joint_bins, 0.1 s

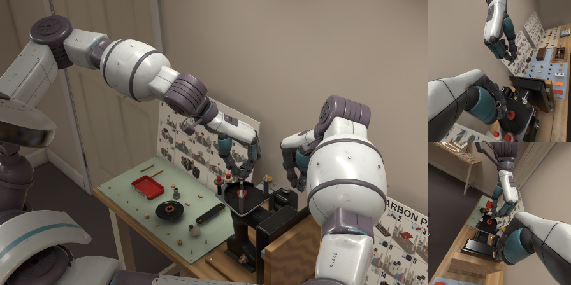R joints 122 60 -78 98 116 -78 -39, 697 -256 1135, -1 -4 -100, 20 98 -4, 0, tips 21 49 153, 25 68 155, 9 55 85. L joints 138 33 -101 115 75 -55 53, 669 -83 1101, 3 -3 -100, -78 63 -5, 4, tips 21 -46 153, 35 -71 155, 9 -69 154. Torso joints 424. Base. Camera -111 -908 1948, 53 63 -56, 75 -67 -4

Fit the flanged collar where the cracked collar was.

128 128 128 128 128 128 128 0 128 128 128 128 128 128 128 128 128 127 128 128 128 127 128 128 0 128 128 128 128 128 128 128 128 128 128 128 128 128
